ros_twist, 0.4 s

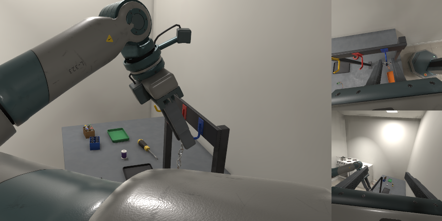R 475 123 1634, 57 82 -7, 82 -57 0, 128. L 539 451 1284, 30 -37 -88, -77 -64 0, 30. Camera 18 326 1551, 89 29 -36, 32 -95 4

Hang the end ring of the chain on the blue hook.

right_twist: {linear: {x: -0.001, y: 0.000, z: 0.000}, angular: {x: 0.00, y: 0.00, z: 0.00}}
right_gripper: {position: 0.128}
left_twist: {linear: {x: 0.018, y: -0.023, z: -0.028}, angular: {x: -0.21, y: -0.19, z: -0.01}}
left_gripper: {position: 0.027}
